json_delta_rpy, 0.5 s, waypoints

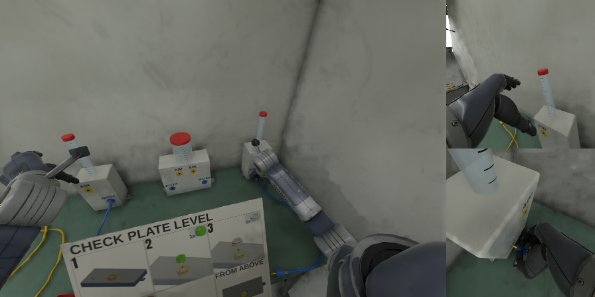R 562 -324 31, 41 31 -86, 10 -95 -30, 2, tips 18 34 107, 18 57 109, 7 45 63, -10 43 56, -22 42 50. L 560 330 280, 67 14 -72, -47 -67 -57, 96, tips 15 12 123, 21 -106 124, 4 -106 125, -13 -107 122, -28 -104 102. Base. Camera 113 -25 596, 76 -24 -60, -30 -95 0

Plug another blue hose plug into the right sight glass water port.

{"right": {"position": {"x": 2.0, "y": 0.5, "z": 0.4}, "rotation": {"roll": 0.1, "pitch": 0.3, "yaw": 0.1}, "grip": 0.00, "thumb": {"thumb_x": 4.0, "thumb_y": 23.5, "thumb_z": -14.8}, "index": {"index_x": 5.1, "index_y": -22.1, "index_z": -16.3}, "middle": {"middle_x": 0.0, "middle_y": 0.0, "middle_z": -0.8}, "ring": {"ring_x": -0.1, "ring_y": 0.0, "ring_z": 0.1}, "little": {"little_x": 0.5, "little_y": -0.3, "little_z": 0.2}}, "left": {"position": {"x": 1.7, "y": -0.7, "z": -0.9}, "rotation": {"roll": 0.0, "pitch": 0.1, "yaw": 0.0}, "middle": {"middle_x": 0.0, "middle_y": 0.1, "middle_z": 0.0}}, "base": {"forward": -0.1, "left": 0.0, "turn_left": 0.0}}
